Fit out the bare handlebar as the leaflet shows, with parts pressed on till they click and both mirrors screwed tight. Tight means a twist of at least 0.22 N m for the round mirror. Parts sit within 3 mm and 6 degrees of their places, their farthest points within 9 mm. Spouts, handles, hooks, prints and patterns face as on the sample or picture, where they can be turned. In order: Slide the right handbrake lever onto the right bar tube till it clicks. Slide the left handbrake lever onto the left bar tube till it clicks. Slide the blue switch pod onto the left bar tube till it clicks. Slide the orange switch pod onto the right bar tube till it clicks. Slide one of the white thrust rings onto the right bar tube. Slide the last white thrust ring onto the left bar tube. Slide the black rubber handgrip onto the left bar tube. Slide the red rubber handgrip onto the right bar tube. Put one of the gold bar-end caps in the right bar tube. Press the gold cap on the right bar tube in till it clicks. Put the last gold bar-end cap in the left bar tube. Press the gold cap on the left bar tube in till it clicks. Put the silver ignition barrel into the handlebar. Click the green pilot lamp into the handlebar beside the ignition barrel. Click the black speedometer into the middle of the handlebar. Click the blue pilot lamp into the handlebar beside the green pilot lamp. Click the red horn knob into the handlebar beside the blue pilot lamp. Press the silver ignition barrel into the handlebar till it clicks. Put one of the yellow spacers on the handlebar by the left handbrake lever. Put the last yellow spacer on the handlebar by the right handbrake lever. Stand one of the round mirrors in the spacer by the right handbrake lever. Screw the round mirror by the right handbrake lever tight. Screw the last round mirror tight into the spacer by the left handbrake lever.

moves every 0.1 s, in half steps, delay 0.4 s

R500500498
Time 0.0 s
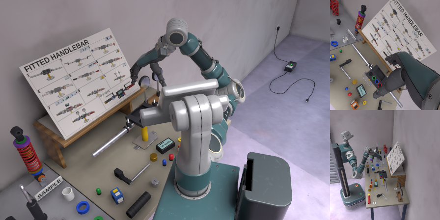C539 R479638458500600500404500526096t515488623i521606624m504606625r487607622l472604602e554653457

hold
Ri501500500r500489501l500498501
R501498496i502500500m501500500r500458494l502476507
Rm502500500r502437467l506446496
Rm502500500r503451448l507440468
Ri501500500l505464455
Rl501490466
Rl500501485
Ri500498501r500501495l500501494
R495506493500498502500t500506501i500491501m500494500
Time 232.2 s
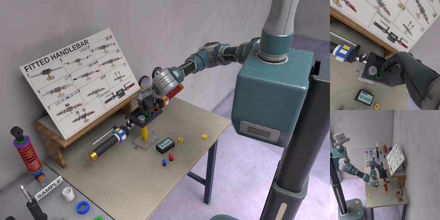C539 R474684473498600505432495573008t514536625i523559626m506559625r490542556l478542551e544642515

hold
hold
R500506498501500496500t503524490i498484494m499490495r500501500
R501514496501500494500t503526489i497483493m499489495
R503524496501500492500t504527488m499489494
R507532495501500494500
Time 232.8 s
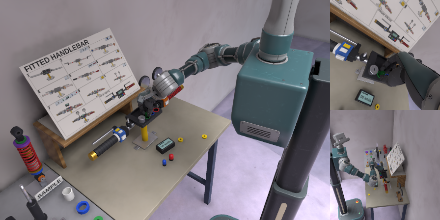C539 R474685473499600505432495573008t514536625i523559626m506559625r490542556l478542551e545643515

R509540496499500492500t505526489
R509546498t505527488i498485494
R509546498
hold
hold
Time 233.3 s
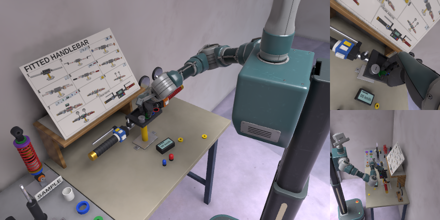C539 R474688473502600506432497574007t513537624i523559625m505559624r490543556l478542551e544644514

R507528497
R504516499499498496500
R500502498500498500500
R500492498500500502500e499490504
R498492498
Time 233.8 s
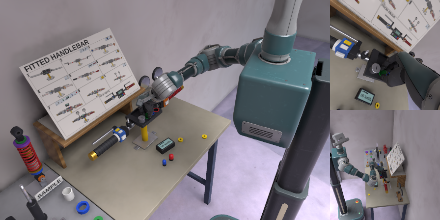C539 R474688472502600506432497574006t512539623i525559625m505560624r490543556l478542551e544644514

hold
hold
Rt504521492i497489496m500491496
R500496498t501507498i499496499m500497499
R500498498t500499500i500501500m500501500
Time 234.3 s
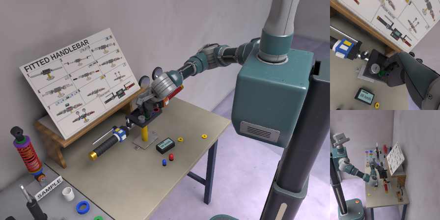C539 R474687473502600505432497573007t513537624i525559625m505560624r490543556l478542551e544643514

R502500498500502500500t500499500i500501500m500501500
Rt500499500i500502500m500502500
Rt500499500i500502500m500502500
R501494496t501493500i500505500m500506500r500499501l500499501
R501484496t502492500i499506499m500506500r500500503l500500503
R501470496500498500500t502494500i499503499m501504500r500498505l500499504
R502462498i499501500m501500500r500499503l501497504
R502466498r500497504l501498504
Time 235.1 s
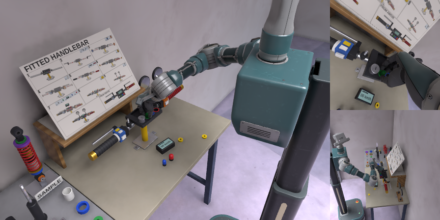C539 R474687473502600505433497574013t512534624i525562626m505563625r490543556l478542551e544643514

R500474498r500498504l501499504
R501486496
Rr500500502
hold
R500500498r500501501
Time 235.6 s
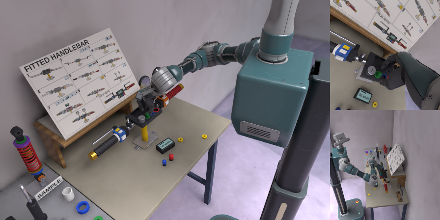C539 R474680473502600505432498573024t514527624i524566625m506567625r490540562l478539557e543640515

Rr500501501
hold
R509502496t501494500i500506500m500506500
R524506492500500502500t501488500i500512500m500512500
R552516485499500504500t500485500i500515500m500515500
R583528481499502506500t500489500e546518517
R606536475499502508500
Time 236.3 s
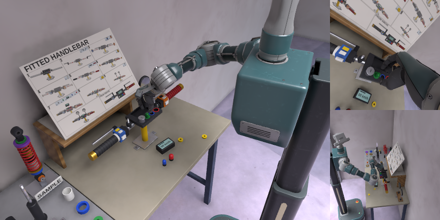C539 R474679473502600505432498573025t514527624i524567625m506567625r490540566l479539559e543640515

R619540471496502509500i500502500
R609548473497502508500
R579560480497502504500e556528504
R532576492498502500500e535520500
R481594503497500495500e513516494
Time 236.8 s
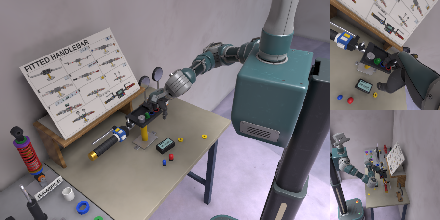C539 R492685468497600504433495574057t515511624i524583625m506583625r490540566l479539559e555646518

R449602511498500491500
R438600515498500491500
R447584513499500494500
R462558509
R477530502500498498500
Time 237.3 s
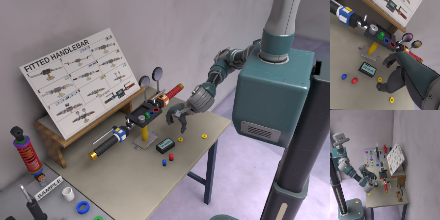C539 R502704466496600501434496575058t515510624i524583625m506583625r490540566l479539559e562653517

hold
hold
R500498498
hold
R500504498
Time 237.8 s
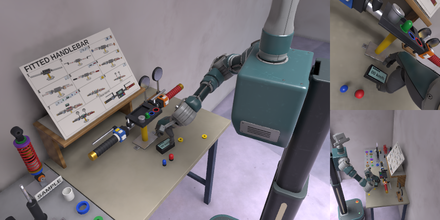C539 R492720469501600501433500574058t515510624i524583625m506583625r490540566l479539559e559656514

R500512498e498498500
R501522496500502500500e498502498
R500530498
R503530496
R500522498
R500510498
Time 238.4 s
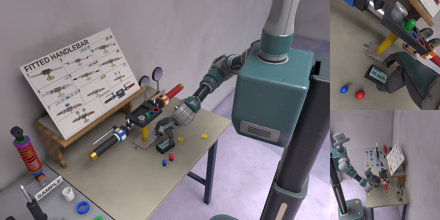C539 R492722469501600501433500575058t515510624i524583625m506583625r490540566l479539559e559656513

R500504498
R501500496
hold
hold
hold
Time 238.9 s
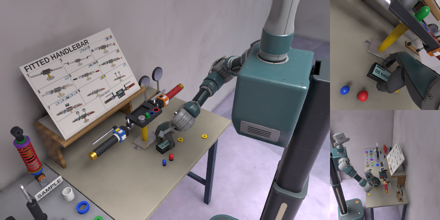C539 R492728469501600501434500575058t515510624i524583625m506583625r490540566l479539559e559658512

R500500498t500504500i500497500m500498500
R500502498t500506500i500495500m500495500
Ri500495500
Rt500504500i500495500m500496500
Rt500504500i500495500m500496500
Rt500504500i500495500m500496500
Rt500499500i500499500m500496500
Rt500505500i500498500m500499500
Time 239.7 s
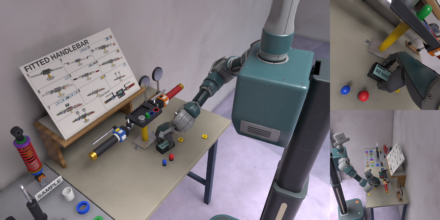C539 R492728469501600501434500575047t515516624i524578625m506578625r490540566l479539559e559659512

Rt501516498i499493499m500495499r500500498l500500498
Rt502525494i499488497m500491497r500500497l501500497
Rt502526493i499487497m500489496r500500497
R501492496t502526493i499485497m499486496r500500497l501501497
R503480496r500500497
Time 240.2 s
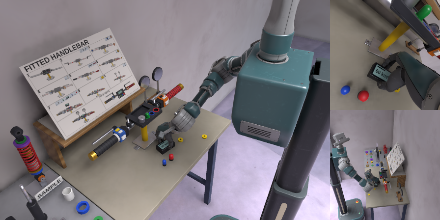C539 R492728469501600501434500575042t515518625i524575626m506575625r490540565l479539559e559659512

R512460500504498503500i498485497r500500497l500500498
R525442507509496506500m500487497r500500497l500500498e512478523
R548426513518494511500e523472529
R566416518528492515500r500501498l500501498e533472530
R573410522530492516500e537470529
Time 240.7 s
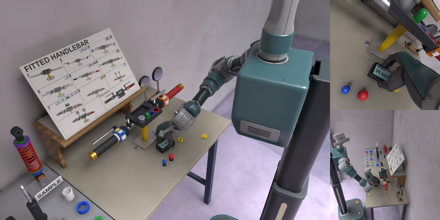C539 R493724469500600501434499575040t515519624i524574625m506574625r490540560l479540554e560658513

R559404521524492511500e533464530
R523396520510496502500t502527493r500501499l500501499e516452533
R485388518493498493500e499442530
R452382516482500487500e481434527
R439382513477500484500r499501499e472432521
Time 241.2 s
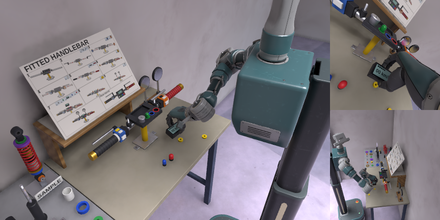C539 R507703474488597521430477568040t515519624i524574625m507574625r490541558l478541552e567650520

R433388512475500483500e467436514
R429404511477498484500e464446508
R419444510482494489500e465468500
R409490510491492496500e465490492
R401532510498488502500
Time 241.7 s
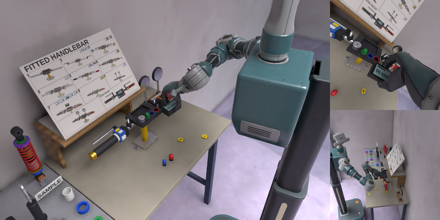C539 R496674479498600506428494570040t515519624i524574625m507574625r490542556l478542551e562635526

R402558511503486505500
R419566508505488507500
R444560504505492507500
R471544501
R492528499502498502500
